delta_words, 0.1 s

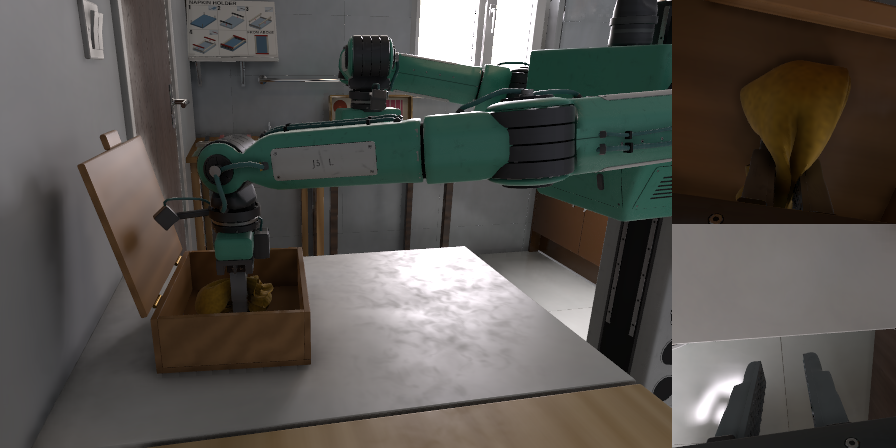R 58 192 905, 0 100 1, -96 0 -29, 30. L -136 331 647, 1 100 1, -12 -1 99, 12. Base. Camera 361, 0 30 95, 100 -1 0

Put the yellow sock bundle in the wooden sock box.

R right 0 tipaway 0 L right 0 tipaway 0 open 40 B500500500
